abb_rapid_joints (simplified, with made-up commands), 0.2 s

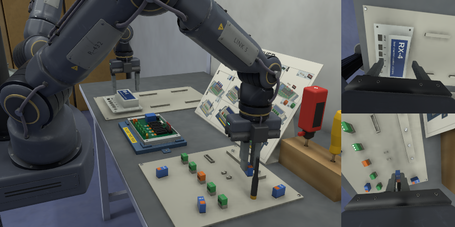R joints 31 38 23 92 -42 56 -66, 490 -341 63, 0 0 -100, 98 -21 0, 12. L joints 22 21 4 117 -33 40 -83, 373 327 66, 0 0 -100, 100 1 0, 80. Torso joints 522. Base. Camera 82 -869 443, 35 86 -37, 93 -37 0
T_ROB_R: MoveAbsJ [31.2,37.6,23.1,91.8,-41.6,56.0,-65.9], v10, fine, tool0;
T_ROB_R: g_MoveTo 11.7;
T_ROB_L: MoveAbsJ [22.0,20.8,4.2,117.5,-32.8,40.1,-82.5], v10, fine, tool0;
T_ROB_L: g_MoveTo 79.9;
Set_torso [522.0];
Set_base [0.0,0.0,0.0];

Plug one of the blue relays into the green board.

T_ROB_R: MoveAbsJ [30.5,36.9,22.9,92.3,-41.1,56.3,-64.0], v30, fine, tool0;
T_ROB_R: g_MoveTo 0.0;
T_ROB_L: MoveAbsJ [22.0,20.8,4.2,117.5,-32.9,40.0,-82.5], v10, fine, tool0;
Set_base [0.2,0.1,0.0];
